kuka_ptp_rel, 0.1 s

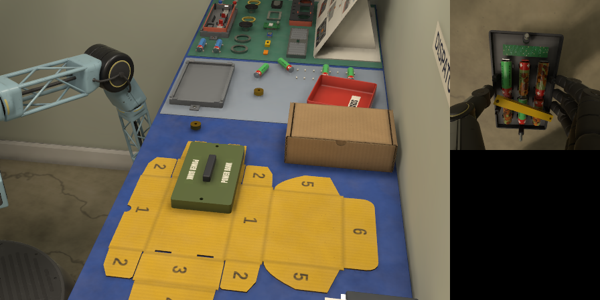R joints -24 90 0 80 3 9 6, 630 251 103, 1 0 -100, 96 26 1, 116, tips 0 -74 176, 30 66 178, 0 66 178, -30 66 178. Torso joints 228. Base. Camera 179 -1348 1610, 34 75 -57, 91 -41 0

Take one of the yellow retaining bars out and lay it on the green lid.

PTP_REL {A1 -0.54, A2 -0.67, A3 -0.26, A4 1.31, A5 -0.14, A6 -0.75, A7 -0.08}
GRIP(101.0)
